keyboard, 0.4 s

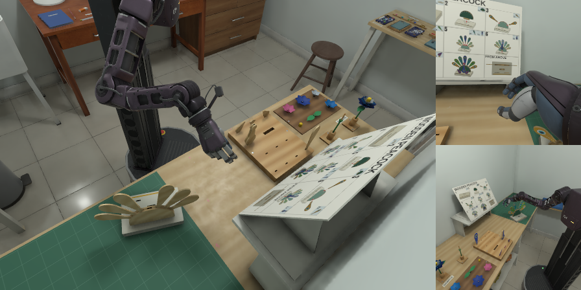R 78 561 428, 58 81 1, 19 -12 -97, 25, tips 13 21 104, 20 58 106, 5 58 105, -8 33 55, -18 33 50. Base. Camera 791, 6 78 63, 100 -8 0

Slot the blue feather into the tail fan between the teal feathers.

> d82 f3 w46 q2 l1
